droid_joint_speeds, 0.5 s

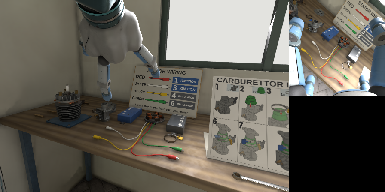R joints 117 -66 -1 115 -72 22 82, 401 -177 308, 75 48 -46, 41 -88 -25, 160, tips 0 -93 158, 93 0 158, 0 93 158, -93 0 158. Torso joints 533. Base. Camera 120 -434 316, 81 53 -25, 55 -83 4

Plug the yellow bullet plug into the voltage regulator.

[-0.15, -0.07, -0.01, -0.07, 0.14, 0.11, -0.23, 0.11, 0.000, 0.024, 0.000, -0.024, 0.000, 0.000, 0.000, -0.024, 0.000, 0.024, 0.000, 0.000, 0.000, 0.000, 0.000, -0.002]
